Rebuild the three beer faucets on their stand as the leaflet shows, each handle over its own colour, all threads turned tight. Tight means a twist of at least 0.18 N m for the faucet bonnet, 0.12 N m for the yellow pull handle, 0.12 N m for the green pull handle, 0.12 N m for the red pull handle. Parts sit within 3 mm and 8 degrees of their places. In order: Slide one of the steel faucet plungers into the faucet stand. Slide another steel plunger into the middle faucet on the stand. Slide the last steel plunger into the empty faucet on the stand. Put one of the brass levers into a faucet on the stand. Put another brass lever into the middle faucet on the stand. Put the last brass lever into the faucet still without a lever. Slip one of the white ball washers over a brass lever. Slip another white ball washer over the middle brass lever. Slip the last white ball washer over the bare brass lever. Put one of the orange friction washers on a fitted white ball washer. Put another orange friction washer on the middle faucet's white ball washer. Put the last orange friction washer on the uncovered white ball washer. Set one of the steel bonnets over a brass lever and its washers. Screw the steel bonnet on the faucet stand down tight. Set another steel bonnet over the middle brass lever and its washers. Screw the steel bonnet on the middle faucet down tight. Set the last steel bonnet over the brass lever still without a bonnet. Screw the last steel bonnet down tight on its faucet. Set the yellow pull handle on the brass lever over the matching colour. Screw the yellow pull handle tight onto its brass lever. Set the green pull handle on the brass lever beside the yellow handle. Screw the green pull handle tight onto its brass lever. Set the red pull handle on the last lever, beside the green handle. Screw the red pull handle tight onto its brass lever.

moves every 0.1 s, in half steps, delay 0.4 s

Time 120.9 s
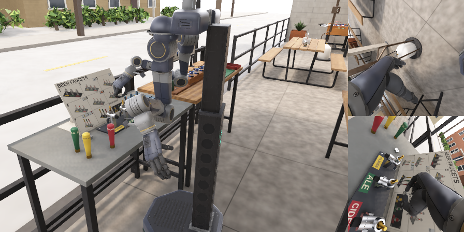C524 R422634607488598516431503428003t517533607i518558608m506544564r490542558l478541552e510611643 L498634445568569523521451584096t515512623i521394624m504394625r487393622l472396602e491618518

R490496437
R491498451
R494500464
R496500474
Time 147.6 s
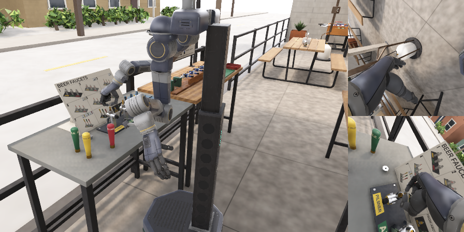C524 R414635577502600500404502473003t518533606i518558608m507545564r490542558l478541552e482596649 L498634445569569523521451584096t515512623i521394624m504394625r487393622l472396602e490617519

hold
hold
hold
Rt498502499i501495497
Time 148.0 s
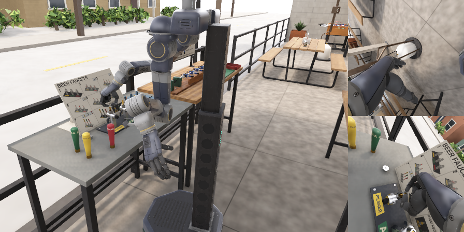C524 R414637577503600500404503472003t518533606i518558608m507545564r490542558l478541552e482595649 L497634445569569523521451584096t515512623i521394624m504394625r487393622l472396602e490617519

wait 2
R502504502
R502510502
R502512500
R502512500
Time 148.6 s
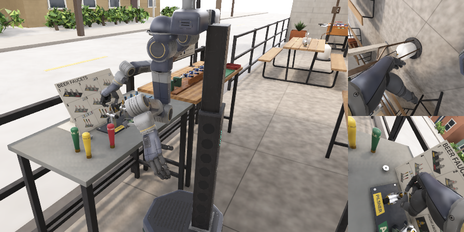C524 R414637577502600500404502472003t517533607i518558608m507545564r490542558l478541552e482595649 L498634445569569523521451584096t515512623i521394624m504394625r487393622l472396602e490617519

R502512500
R502512500
R502510500
R504506500
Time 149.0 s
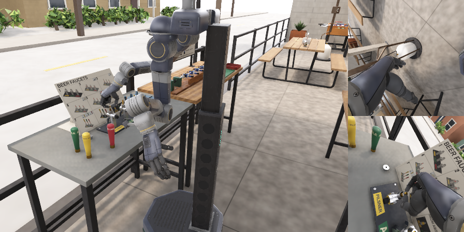C524 R414639577502600500404502472003t517533607i518558608m507545564r490542558l478541552e483596649 L498634445569569523521451584096t515512623i521394624m504394625r487393622l472396602e490617519

hold
R502500500
hold
hold
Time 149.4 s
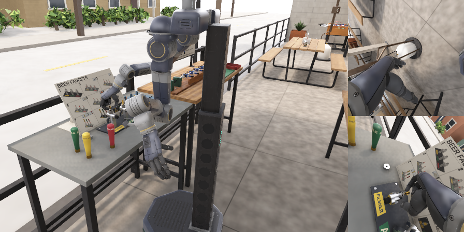C524 R414641577502600500404503472003t517533607i518558608m507545564r490542558l478541552e484597649 L498634445569569523521451584096t515512623i521394624m504394625r487393622l472396602e490617519

Rt500502498i500497498
Rt500501500i500499500
Rt500499500i500501500
Rt500497500i500502500
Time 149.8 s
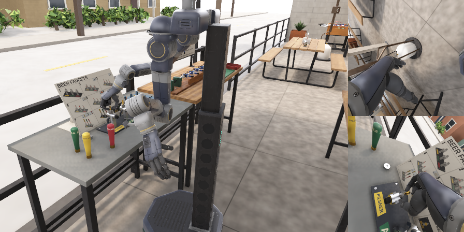C524 R414642577502600500404502472003t517533607i518558608m507545564r490542558l478541552e484597649 L498634445569569523521451584096t515512623i521394624m504394625r487393622l472396602e490617519

Rt500496500i500504500
Ri499506500m500499504r500500502l500498502
Rm500500506l501498503
Rm499500506r500499506l500499505
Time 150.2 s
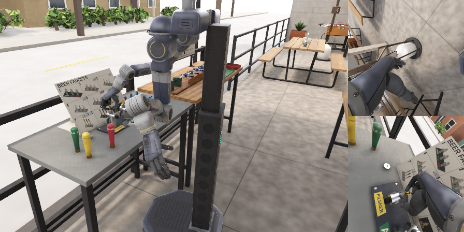C524 R414642577502600500404502472004t517532607i518558608m507545564r490542558l478541552e484597649 L498634445569569523521451584096t515512623i521394624m504394625r487393622l472396602e490617519

Rm499500505
Rm500499504r500499505l500500503
Rm500500502r500500502
Rm500500502r500500502l501500501
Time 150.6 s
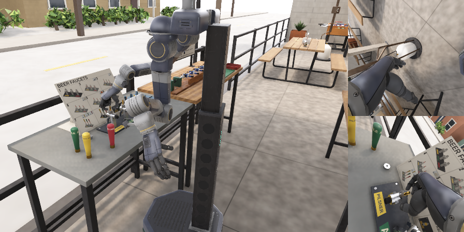C524 R414642577502600500404502472010t517529607i518565608m507544569r490541560l479539555e484597649 L498634445569569523521451584096t515512623i521394624m504394625r487393622l472396602e490617519

Rl501500501
R502496500
R504480500
R504464504
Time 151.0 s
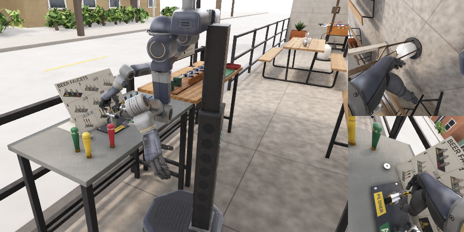C524 R414642577502600500404502472010t517529607i517565608m506543574r490540566l479539559e484597649 L498634445569569523521451584096t515512623i521394624m504394625r487393622l472396602e490617519

R505460516500502500500
R508464535500504500500e506488524
R514476561500506500500e530492538
R519486585500506500500e553498545
R522492600500508498500e567500546
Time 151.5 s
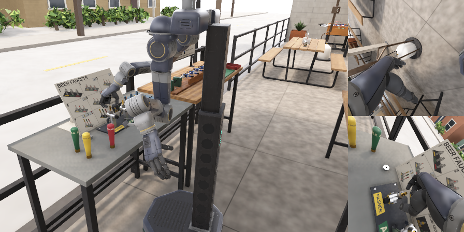C524 R415636578502600500404502473010t517529607i517565608m506543574r490540566l479539559e483596650 L497634445569569523521450584096t515512623i521394624m504394625r487393622l472396602e490617519

R522494604500510500500e571498545 Le502500500
R522498602500508500500
R522500602500508500500
R522500604500508498500
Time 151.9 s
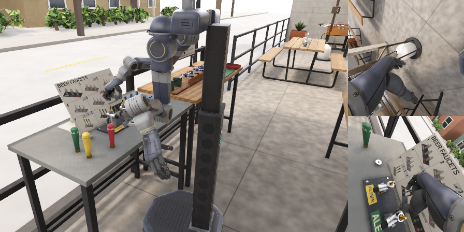C524 R418632595502600500402502478010t517529607i517565608m506543574r490540566l479539559e494595659 L498634445569569523521451584096t515512623i521394624m504394625r487393622l472396602e489617519

R522502604500508498500e566482530
R522506604500510500500e564480526
R524508602502510500500 Le498500500
R524508602500510500500
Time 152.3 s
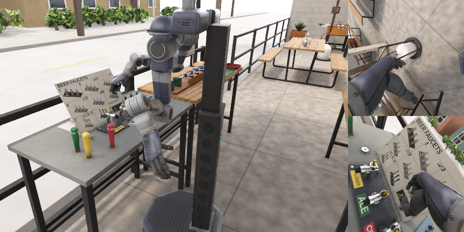C524 R422632618502600500401502485010t517529607i517565608m506543574r490540566l479539559e511594667 L498634445568569523521451584096t515512623i521394624m504394625r487393622l472396602e490617518

R522510602500508498500
R520512601500508498500
R520514601500510500500
R522516602500510500500e534484506
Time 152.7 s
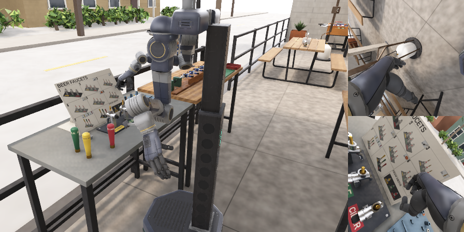C524 R427633641502600499400502492010t517529607i517565608m506543574r490540566l479539559e525590671 L498634445568569523521451584096t515512623i521394624m504394625r487393622l472396602e490617518

R522518600502508500500e528482508
R522522600502508500500e520488505
R522526598500510500500e512494503
R520530595500510500500e506496502
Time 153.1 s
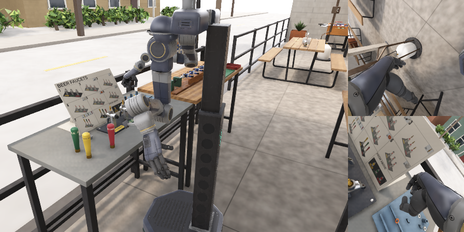C524 R431637664503600499400503499010t517529607i517565608m506543574r490540566l479539559e533586673 L498634445568569523521451584096t515512623i521394624m504394625r487393622l472396602e490617519

R520534595502508502500e498498500
R520540591502508500500e490502499 Le500498500
R519544587500510500500e482506499
R515544573500508500500e478508499 Le504502498
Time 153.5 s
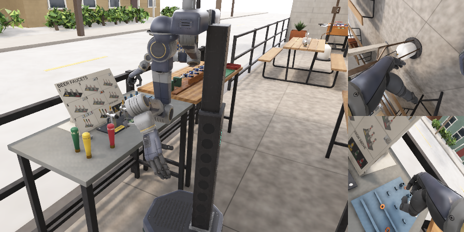C524 R436643687503600499400503506010t517529607i517565608m506543574r490540566l479539559e536585674 L498634445568569523521451584096t515512623i521394624m504394625r487393622l472396602e490618518

R514542561502506500500e478508499
R511536545502506500500
R508526531
R505520518
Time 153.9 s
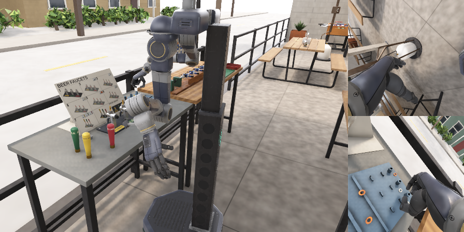C524 R439653706503600498401503512010t517529607i517565608m506543574r490540566l479539559e533585674 L497634445568569523521451584096t515512623i521394624m504394625r487393622l472396602e490617519

R503516512500502500500
R504508506
hold
hold
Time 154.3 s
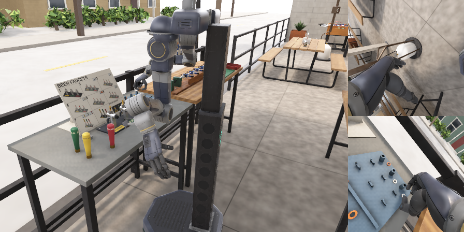C524 R441660714503600499401503514010t517529607i517565608m506543574r490540566l479539559e528587673 L498634445568569523521451584096t515512623i521394624m504394625r487393622l472396602e490617518

hold
hold
hold
hold
R500496496
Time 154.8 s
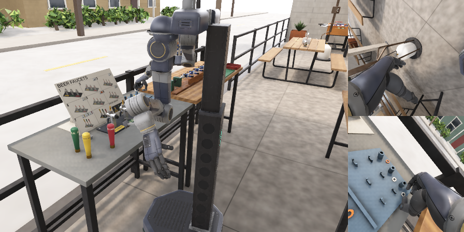C524 R441661715503600499401503515010t517529607i517565608m506543574r490540566l479539559e528587673 L498634445568569523521451584096t515512623i521394624m504394625r487393622l472396602e490617518

hold
R500498498
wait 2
R498506506502502502500
R497514510
R498520506502500502500
R498520504
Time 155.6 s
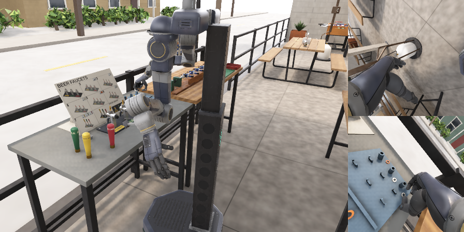C524 R441661715503600499401503515010t517529607i517565608m506543574r490540566l479539559e528587673 L498634445568569523521451584096t515512623i521394624m504394625r487393622l472396602e490617518

R500518500
R502514498
R502510498
R500506498
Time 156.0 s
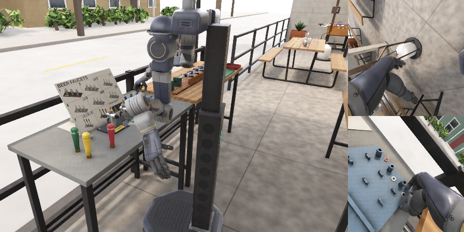C524 R440665717502600500401502516010t517529607i517565608m506543574r490540566l479539559e525589672 L498634445568569523521451584096t515512623i521394624m504394625r487393622l472396602e490617518

hold
R502500498
hold
hold
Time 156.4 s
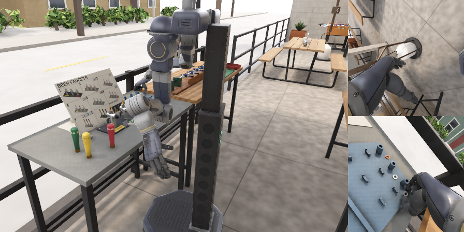C524 R440668717502600500401502516010t517529607i517565608m506543574r490540566l479539559e523590671 L498634445568569523521451584096t515512623i521394624m504394625r487393622l472396602e490617518

Rt501504500i501496500
Rt501505500i501495500
Ri500495500
Ri500495500
Ri501495500
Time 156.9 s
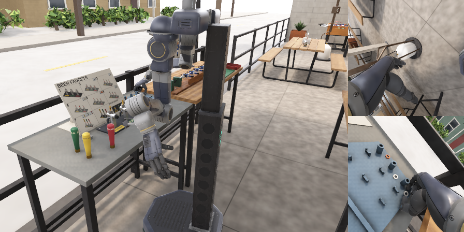C524 R440668717502600500401502516009t517530607i518564608m506543574r490540566l479539559e523590671 L498634445568569523521451584096t515512623i521394624m504394625r487393622l472396602e490617518

Rt499497499i500499499
Rt500500498i500498498m500500499r500500499l500500499
R502500500t500503498i500498498m500500497r500500497l500500497
Ri501496499l501500497
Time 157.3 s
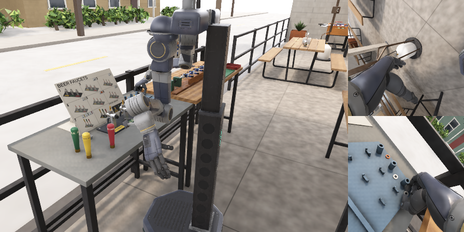C524 R440668717502600500401502516003t518533607i518559609m506543574r490540566l479539559e523590671 L498634445568569523521451584096t515512623i521394624m504394625r487393622l472396602e490617518

Rm500500497r500500497
R500500498m500500497r500500497l501501498
Rt500503498m500500497l500500498
Ri500496498m500500497r500500497l500500498
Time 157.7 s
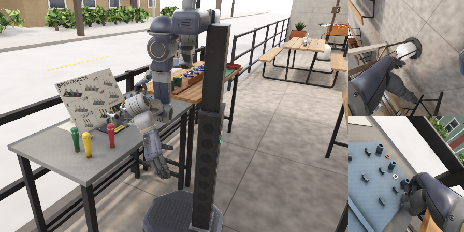C524 R440668717502600500401502516003t518533606i518558607m506544572r490540564l479539557e523590671 L498634445568569523521451584096t515512623i521394624m504394625r487393622l472396602e490617518

hold
Rm500500497r500501498l500501498
R502498498
R502496498
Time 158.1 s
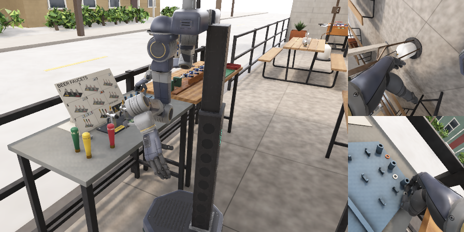C524 R440668717502600500401502516003t518533607i519558608m506544568r490540561l479539554e523590671 L498634445568569523521451584096t515512623i521394624m504394625r487393622l472396602e490617518

R500492498m500501499r500501499l500501499
R500486498
R502482498
R502480496
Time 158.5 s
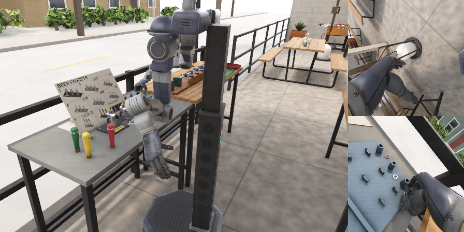C524 R440668717502600500401502516003t518533607i518558608m506544565r490541559l478540553e523590671 L498634445569569523521451584096t515512623i521394624m504394625r487393622l472396602e490617518

R500478492
R501474486
R500472476
R498468464
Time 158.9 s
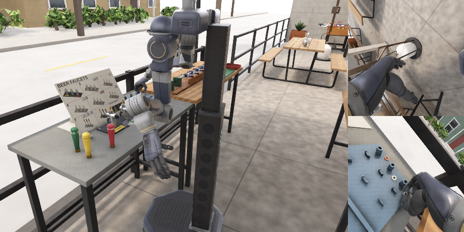C524 R440664716502600500401502516003t518533607i518558608m506545565r490542558l478541552e525589672 L498634445568569523521451584096t515512623i521394624m504394625r487393622l472396602e490617518

R497464452e528490504
R496460440
R494460432
R495462426
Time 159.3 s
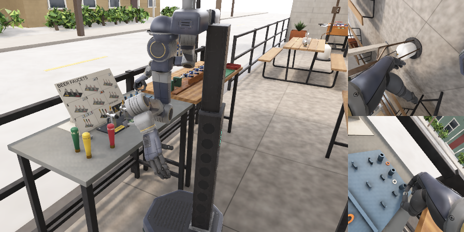C524 R439659712502600500401501516003t518533607i518558608m506545565r490542558l478541552e530589672 L498634445569569523521451584096t515512623i521394624m504394625r487393622l472396602e490617518

R495464424
R493468423498500498500e512502497
R493470421e506502496
R493472421e504508492
